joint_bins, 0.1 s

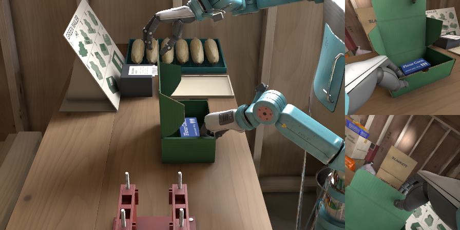R joints 75 25 -66 104 21 -74 72, 600 -38 279, 40 23 -89, 91 2 42, 22, tips 16 28 124, 21 65 125, 4 66 126. L joints 6 13 -22 120 17 -64 41, 443 69 64, 9 -55 -83, -100 -5 -7, 0, tips 13 -41 124, 17 -53 125, 4 -53 125. Torso joints 354. Base. Camera 565 1239 772, -1 -88 -48, -100 1 0

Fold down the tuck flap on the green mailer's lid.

128 127 127 128 126 127 129 37 129 129 128 128 126 128 128 127 128 128 128 128 128 128 128 128 0 128 128 128 128 128 128 128 128 128 128 128 128 128
